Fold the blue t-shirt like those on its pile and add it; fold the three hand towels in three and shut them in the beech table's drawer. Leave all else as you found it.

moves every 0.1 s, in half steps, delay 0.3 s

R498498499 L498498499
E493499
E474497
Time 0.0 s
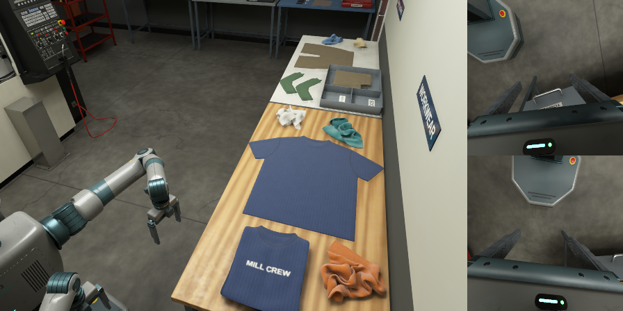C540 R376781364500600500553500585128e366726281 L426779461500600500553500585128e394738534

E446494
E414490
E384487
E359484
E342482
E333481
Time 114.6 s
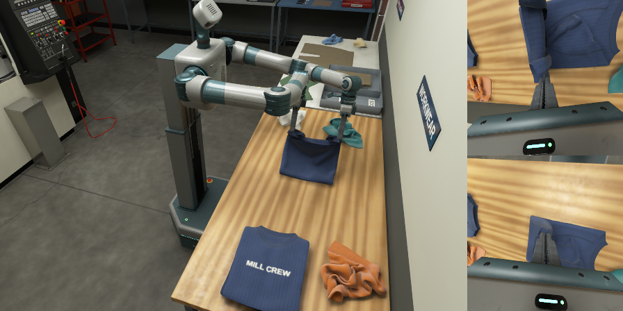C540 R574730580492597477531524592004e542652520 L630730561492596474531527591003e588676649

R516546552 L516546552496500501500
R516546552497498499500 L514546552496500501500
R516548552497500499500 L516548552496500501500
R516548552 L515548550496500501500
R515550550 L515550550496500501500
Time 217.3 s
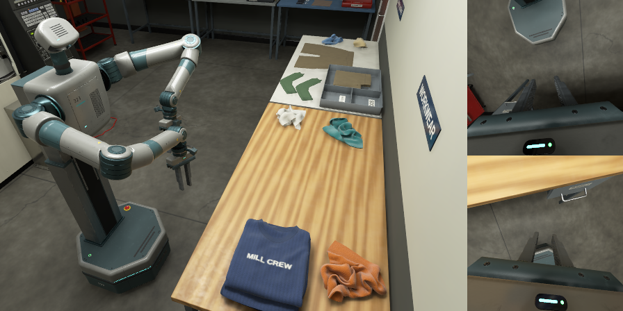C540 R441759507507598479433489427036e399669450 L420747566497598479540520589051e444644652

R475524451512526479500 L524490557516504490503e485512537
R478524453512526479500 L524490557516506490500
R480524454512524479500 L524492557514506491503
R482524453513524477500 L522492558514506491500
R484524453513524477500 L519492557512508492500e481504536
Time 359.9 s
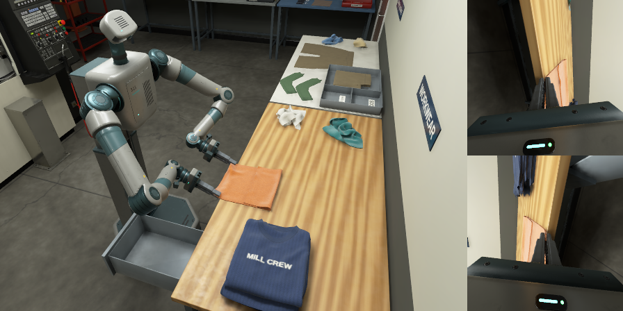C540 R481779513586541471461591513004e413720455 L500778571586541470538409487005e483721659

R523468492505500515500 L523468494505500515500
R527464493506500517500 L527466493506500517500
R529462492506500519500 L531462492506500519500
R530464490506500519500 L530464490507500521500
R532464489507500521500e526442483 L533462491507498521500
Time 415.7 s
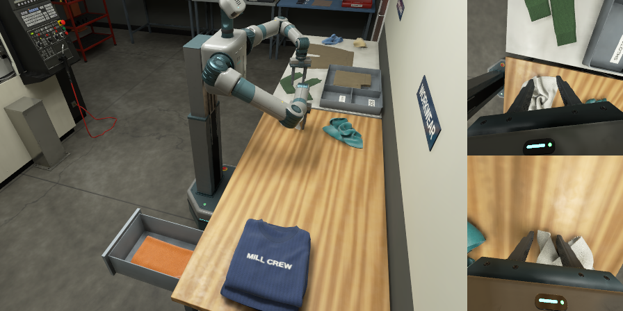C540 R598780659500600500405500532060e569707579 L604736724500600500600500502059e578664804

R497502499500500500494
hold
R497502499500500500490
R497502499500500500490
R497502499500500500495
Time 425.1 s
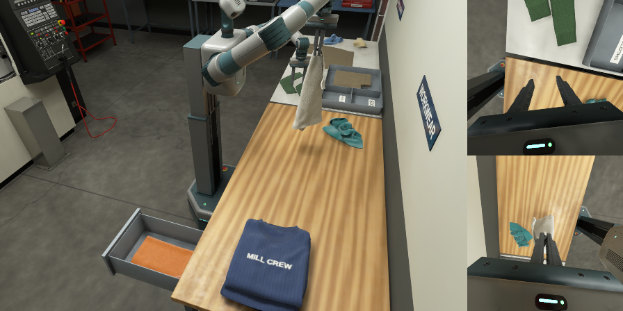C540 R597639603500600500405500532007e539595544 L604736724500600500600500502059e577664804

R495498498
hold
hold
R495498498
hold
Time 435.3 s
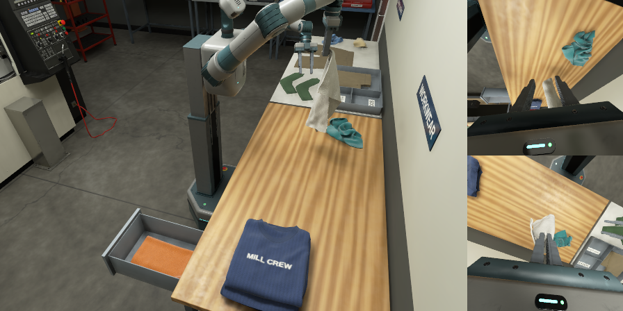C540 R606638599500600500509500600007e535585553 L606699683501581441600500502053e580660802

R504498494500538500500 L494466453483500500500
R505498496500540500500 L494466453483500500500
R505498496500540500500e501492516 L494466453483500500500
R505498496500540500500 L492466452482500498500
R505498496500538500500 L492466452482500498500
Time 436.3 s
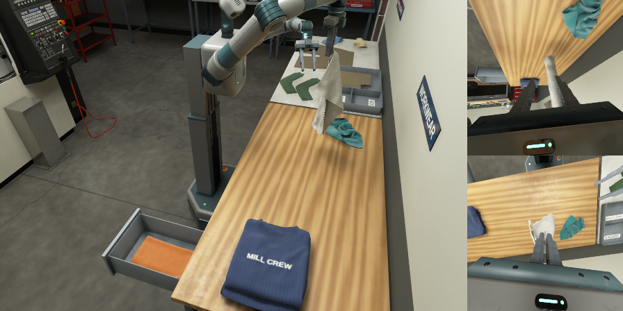C540 R609638598500600500562500579007e535582558 L605685664502564423600500502053e587660797

R503498497500538500500 L492468452483500500500
R503498497500538500500 L491468450483500500500e524502477
R505498496500538500500 L490470448483500500500
R505498496500540500500e513508502 L490470448483500500500
R504498494500540500500e517516494 L490470448483500500500
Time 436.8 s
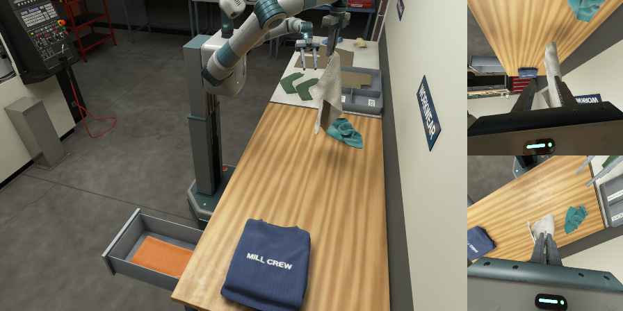C540 R611638598500600500582500558007e534580560 L604679654502554416600500502050e592662792

R504498494500540500500 L490470448483500500500
R504498494500538500500 L489472449483500500500
R503498497500538500500 L489472449483500500500
R503498497499536498500e508504506 L487472451483500500500
R501498497499532498500 L489474457485500499500
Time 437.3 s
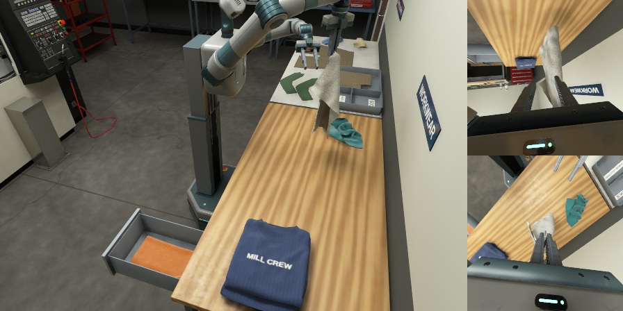C540 R613638597500600500595500533007e536581560 L603673643502544410600500502050e597662786

R501498496499528498500 L489480463487500498500
R501498496500520500500 L492486471
R499498498500514500500 L493490481
L496494489497498499500
hold
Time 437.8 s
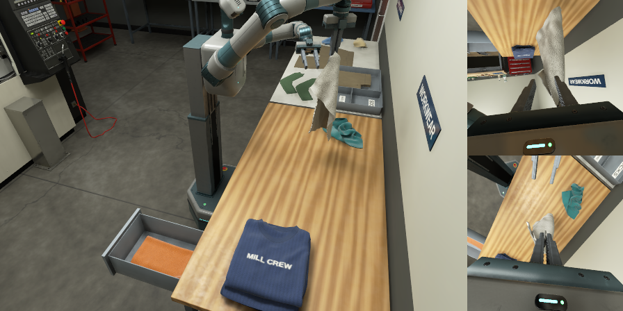C540 R614638597500600500600500508007e536581561 L602668634502533406600500502050e602665780

hold
hold
hold
hold
hold
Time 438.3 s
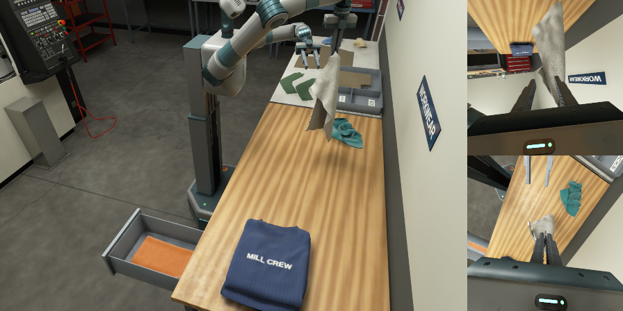C540 R614638597500600500600500502007e536580562 L601667632503531405600500503050e603666778

hold
hold
L495498498
hold
hold
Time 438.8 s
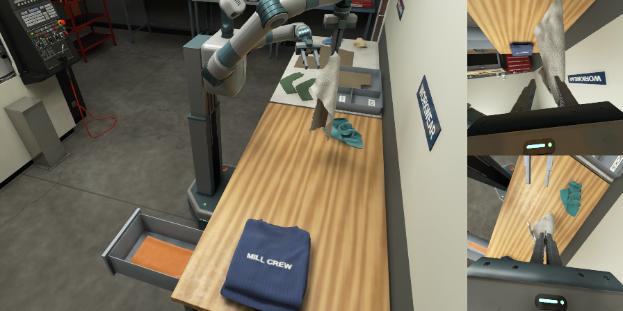C540 R614638596500600500600500502007e536580562 L601667632503531405600500503050e603666778

hold
hold
hold
hold
hold
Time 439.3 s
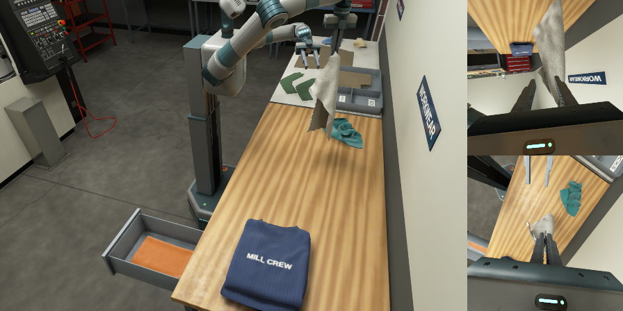C540 R614638596500600500600500502007e536580562 L601667631503531405600500503050e603666778

hold
hold
hold
hold
hold
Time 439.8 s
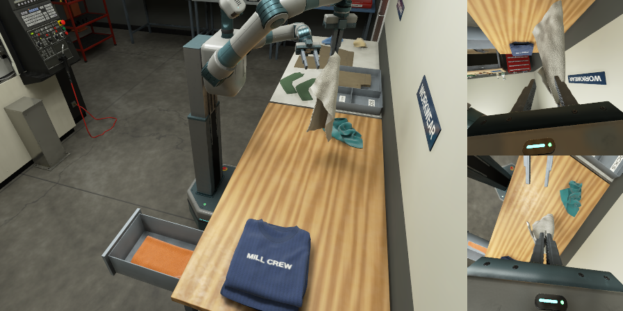C540 R614638596500600500600500502007e536580562 L601667631503531405600500503050e603666778

hold
hold
hold
hold
hold
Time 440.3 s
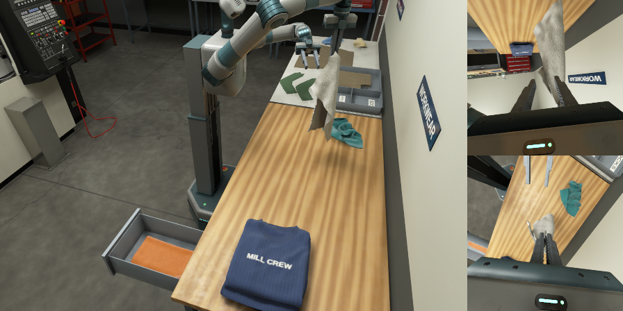C540 R614638596500600500600500502007e536580562 L601667631503531405600500503050e603666778

hold
hold
hold
hold
hold
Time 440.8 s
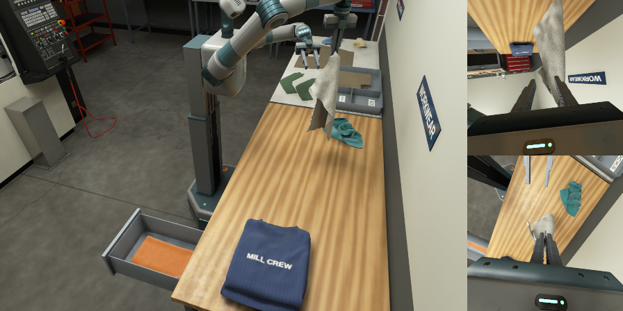C540 R614638596500600500600500502007e536580562 L601667631503531405600500503050e603666778

hold
hold
hold
hold
hold
hold
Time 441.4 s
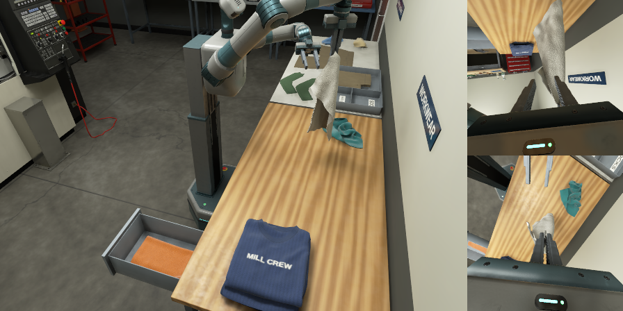C540 R614638596500600500600500502007e536580562 L601667631503531405600500503050e603666778

hold
hold
hold
hold
hold
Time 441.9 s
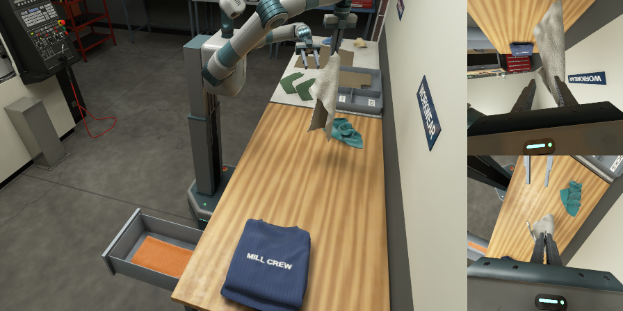C540 R614638596500600500600500502007e536580562 L601667631503531405600500503050e603666778

hold
hold
hold
hold
hold
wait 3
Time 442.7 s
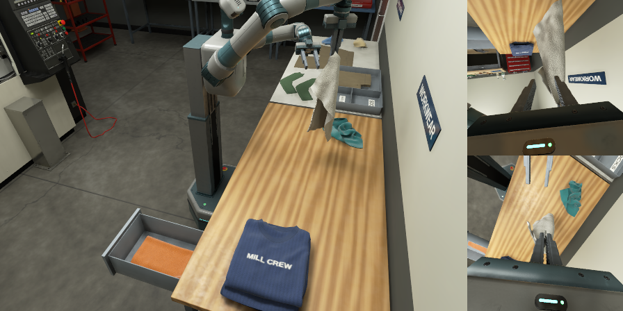C540 R614638596500600500600500502007e536580562 L601667631503531405600500503050e603666778

hold
hold
hold
hold
hold
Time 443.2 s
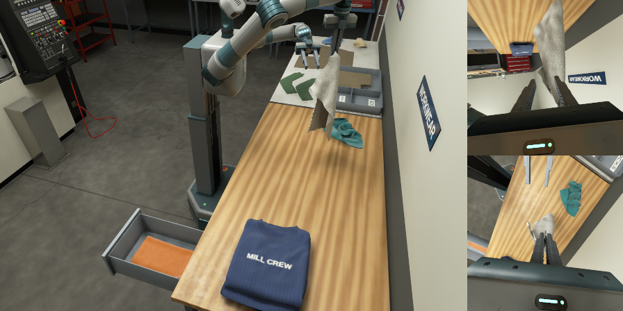C540 R614638596500600500600500502007e536580562 L601667631503531405600500503050e603666778

L494498496501500502500
L490498491499498503497
L486500484499496504500
L481500477499494504497
L479500469499490509500
L476500462500488511500
L475500458498486511500
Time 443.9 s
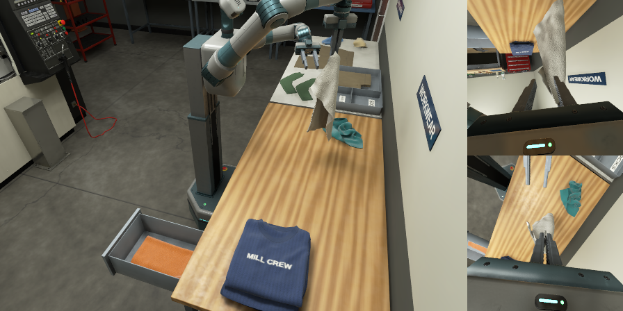C540 R614638597500600500600500502007e536580562 L600667630503531405600502504046e605667775

L477500457498486511497e532524434
L477500457498486511500e531520430
L480502456498484513500
L480502456498484513500
L482502455498484513500
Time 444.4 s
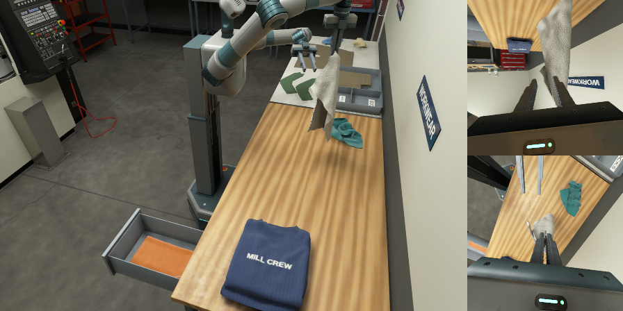C540 R614638596500600500600500502007e536580562 L596667623509530405599509512043e610671766

L485502457498486511500
L485504457500486511496
L486506458500488511500
L486506460499490509500
L492508458
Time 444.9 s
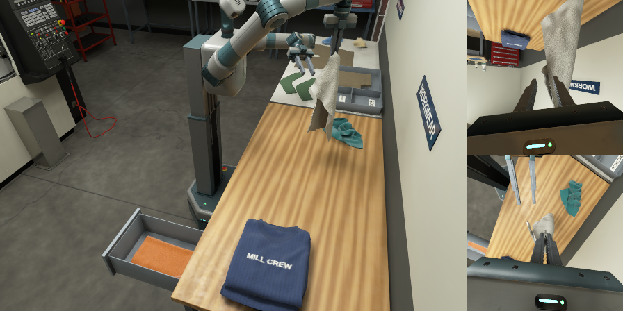C540 R614638596500600500600500502007e536580562 L593668613517530406595519523043e617677746

L498510458499496503500
L506512456
L510514454500498500497
L512516456
L511516454
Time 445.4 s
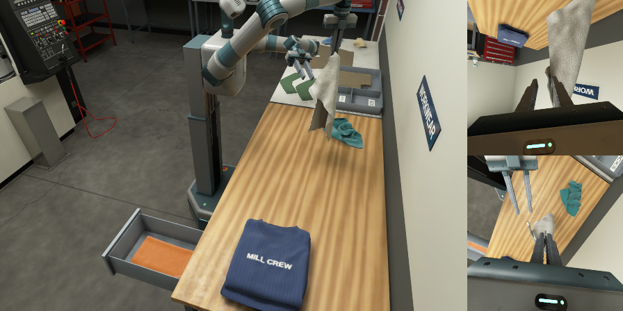C540 R614638596500600500600500502007e536580562 L592670605520531407593524528039e619680735

L510514456
L506512458
L506510464e500508475
L504508469
L503506478
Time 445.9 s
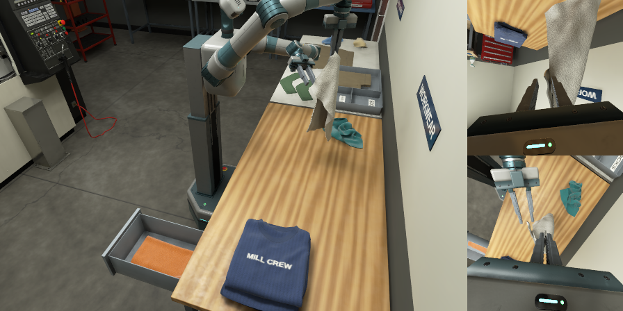C540 R614638596500600500600500502007e536580562 L595674595521531407593524529036e619684724

L499504485
hold
hold
L498498501
hold
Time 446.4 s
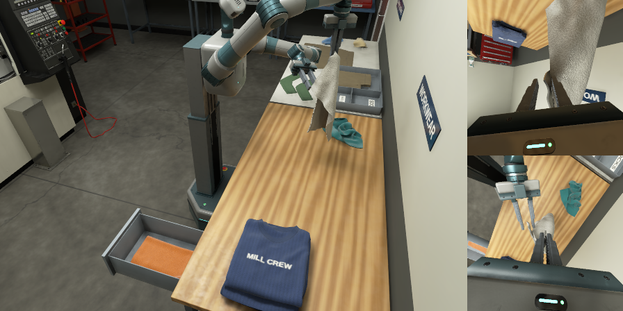C540 R614638596500600500600500502007e536580562 L596676589521531407593524529036e619685721

hold
hold
hold
L499498503
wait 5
L496498501500500500491
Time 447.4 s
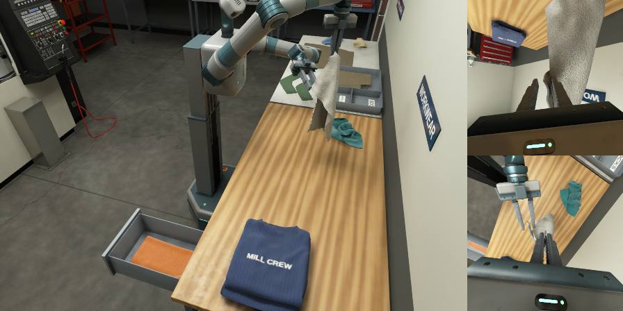C540 R614638596500600500600500502007e536580562 L596676589521531407593524529036e619685721

L496498501499502498482
hold
hold
L496498501502500499500
hold
L496498499500500500492
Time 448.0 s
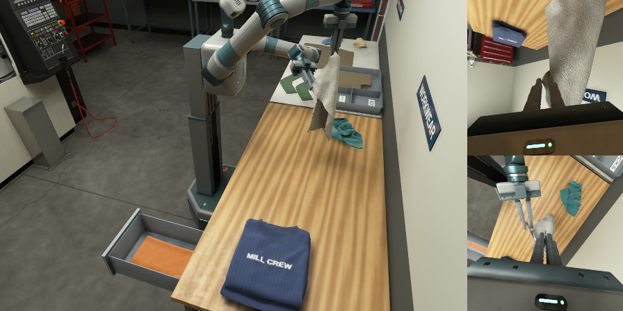C540 R614638596500600500600500502007e536580562 L596676589521530407593523528018e619685721

hold
hold
hold
L498498501500500500495
L498498501500500500495
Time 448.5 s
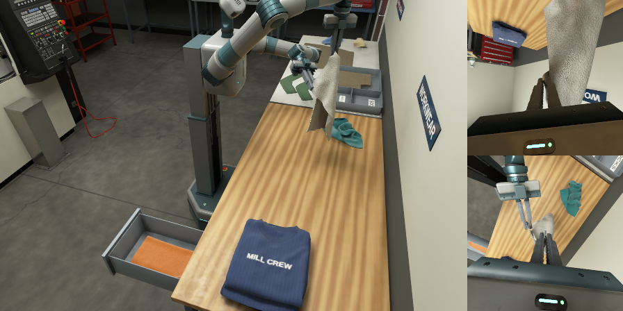C540 R614638596500600500600500502007e536580562 L596676589521531407593523528010e619685721

hold
hold
hold
hold
hold
